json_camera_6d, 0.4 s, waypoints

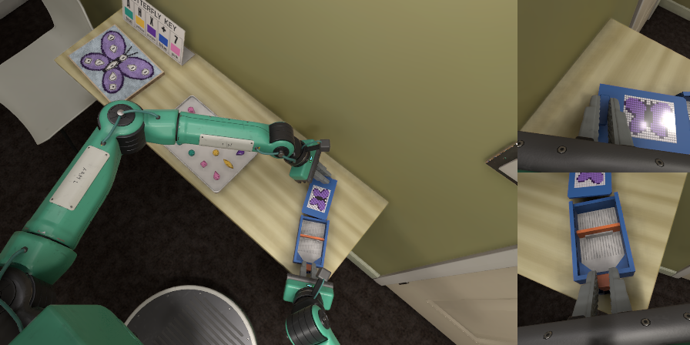R 130 249 931, 14 -34 93, 98 19 -8, 14. L 190 14 1014, 66 45 60, -33 89 -32, 11. Base. Camera 1006, 0 -35 -94
{"right": {"position": [0.130, 0.249, 0.931], "rotation": [0.150, -0.920, -0.363, 0.979, 0.190, -0.075], "gripper": 0.014}, "left": {"position": [0.190, 0.014, 1.014], "rotation": [0.680, -0.012, -0.733, -0.325, 0.891, -0.316], "gripper": 0.011}, "base": [0.000, 0.000, 0.000]}

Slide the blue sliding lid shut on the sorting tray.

{"right": {"position": [0.131, 0.250, 0.932], "rotation": [0.150, -0.922, -0.357, 0.979, 0.190, -0.078], "gripper": 0.000}, "left": {"position": [0.192, 0.021, 1.019], "rotation": [0.681, -0.013, -0.733, -0.326, 0.890, -0.318], "gripper": 0.000}, "base": [0.000, 0.000, 0.001]}
